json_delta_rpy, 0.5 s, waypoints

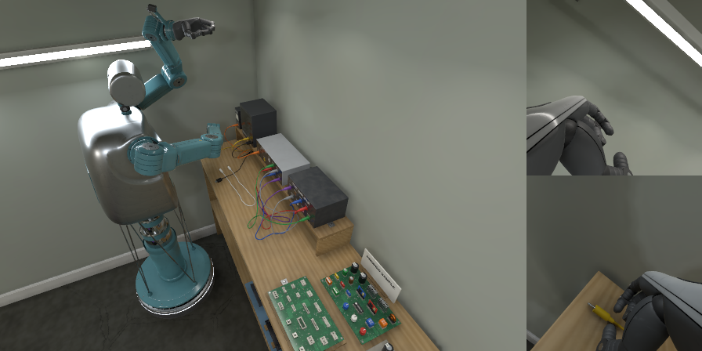R 444 215 844, -8 2 -100, 22 97 0, 11, tips 17 28 106, 18 66 108, 7 43 74. L 389 -147 1545, 15 -97 -17, -98 -13 -13, 18, tips 17 -24 107, 17 -70 108, 7 -43 74. Base. Camera -25 -1127 1743, 42 66 -62, 83 -56 -4

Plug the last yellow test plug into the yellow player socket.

{"right": {"position": {"x": -0.5, "y": 17.2, "z": -30.0}, "rotation": {"roll": 0.0, "pitch": 0.0, "yaw": 4.0}, "grip": 0.10, "thumb": {"thumb_x": 0.0, "thumb_y": 2.0, "thumb_z": 0.0}, "index": {"index_x": 0.0, "index_y": -3.0, "index_z": 0.0}, "middle": {"middle_x": 0.0, "middle_y": -0.2, "middle_z": -0.3}}, "left": {"position": {"x": 0.0, "y": 0.7, "z": -0.1}, "rotation": {"roll": 0.3, "pitch": 0.1, "yaw": 0.0}, "thumb": {"thumb_x": 0.0, "thumb_y": 0.1, "thumb_z": 0.0}, "index": {"index_x": -0.1, "index_y": -0.2, "index_z": 0.0}, "middle": {"middle_x": 0.0, "middle_y": -0.4, "middle_z": -0.5}}}
